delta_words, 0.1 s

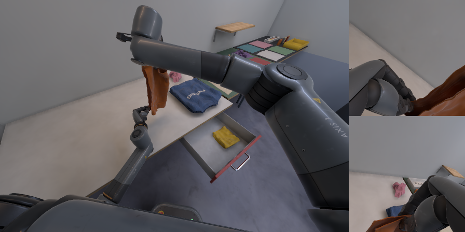R -87 252 535, -8 98 19, 17 -17 97, 0, tips 14 38 124, 24 49 124, 6 50 125, -13 47 121. L -159 494 494, 44 24 87, 89 0 -45, 0, tips 14 -41 124, 24 -49 124, 6 -53 125, -13 -48 121. Base. Head 9 49. Camera 1438, 0 75 66, 100 0 0

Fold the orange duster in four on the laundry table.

R right 2 down 2 tipaway 0 open 1t508538480i498477487m500486492r500500500 L left 10 up 3 near 3 tipnear 2 cw 4 tipleft 1t508461478i498523488m500512493r500499500 B500500500
